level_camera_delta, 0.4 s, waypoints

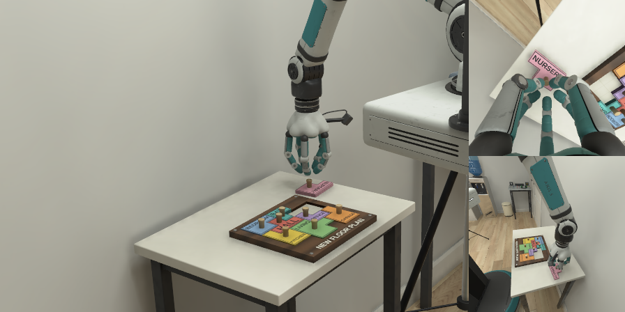R 144 686 1835, 0 100 -1, -78 -1 -63, 25, tips 0 -20 147, 19 -6 147, 12 17 147, -12 16 146, -19 -6 147. Base. Camera 752, -2 33 94, 100 6 0

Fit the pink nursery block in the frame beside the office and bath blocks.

R500517502501500500500t500501500i499500500m500500500r501500500l501500500 B500500500
